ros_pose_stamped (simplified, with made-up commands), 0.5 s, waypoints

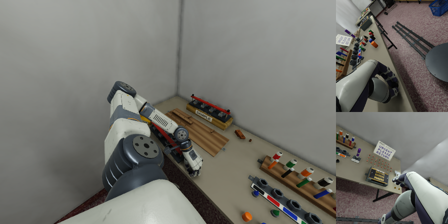R 335 -499 434, 0 0 -100, 100 0 0, 96, tips 15 -12 123, 21 106 124, 4 106 125, -13 107 122, -28 104 102. L 308 301 9, 0 0 -100, -30 95 0, 9, tips 15 -34 124, 24 -59 126, 6 -57 125, -10 -40 63, -21 -40 57. Base. Head 67 36. Camera 85 80 609, 32 74 -59, 92 -40 0
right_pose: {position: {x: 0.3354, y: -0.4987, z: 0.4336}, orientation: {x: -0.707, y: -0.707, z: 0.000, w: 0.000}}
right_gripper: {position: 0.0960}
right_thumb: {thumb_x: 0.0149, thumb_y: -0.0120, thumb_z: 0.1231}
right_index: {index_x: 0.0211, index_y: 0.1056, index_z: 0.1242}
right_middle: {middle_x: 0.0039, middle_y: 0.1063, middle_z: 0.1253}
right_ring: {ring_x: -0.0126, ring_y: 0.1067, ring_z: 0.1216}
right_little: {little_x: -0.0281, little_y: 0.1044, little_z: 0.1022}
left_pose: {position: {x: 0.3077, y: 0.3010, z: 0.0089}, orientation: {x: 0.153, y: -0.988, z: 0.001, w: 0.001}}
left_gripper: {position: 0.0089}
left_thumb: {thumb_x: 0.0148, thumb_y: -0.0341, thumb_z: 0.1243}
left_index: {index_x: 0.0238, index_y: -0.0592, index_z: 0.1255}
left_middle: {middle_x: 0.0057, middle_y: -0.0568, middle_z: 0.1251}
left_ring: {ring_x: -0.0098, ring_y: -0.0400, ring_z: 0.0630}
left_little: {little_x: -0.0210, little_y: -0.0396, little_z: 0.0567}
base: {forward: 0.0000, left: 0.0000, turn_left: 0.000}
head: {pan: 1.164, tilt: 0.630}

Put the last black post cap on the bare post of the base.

right_pose: {position: {x: 0.3356, y: -0.4986, z: 0.4334}, orientation: {x: -0.707, y: -0.707, z: 0.000, w: 0.000}}
left_pose: {position: {x: 0.3106, y: 0.3054, z: 0.0532}, orientation: {x: 0.157, y: -0.988, z: 0.001, w: 0.002}}
left_gripper: {position: 0.0000}
left_thumb: {thumb_x: 0.0159, thumb_y: -0.0428, thumb_z: 0.1212}
left_index: {index_x: 0.0227, index_y: -0.0532, index_z: 0.1235}
left_middle: {middle_x: 0.0056, middle_y: -0.0533, middle_z: 0.1237}
left_ring: {ring_x: -0.0097, ring_y: -0.0399, ring_z: 0.0584}
left_little: {little_x: -0.0209, little_y: -0.0396, little_z: 0.0542}
base: {forward: 0.0001, left: 0.0000, turn_left: 0.000}
head: {pan: 1.163, tilt: 0.630}
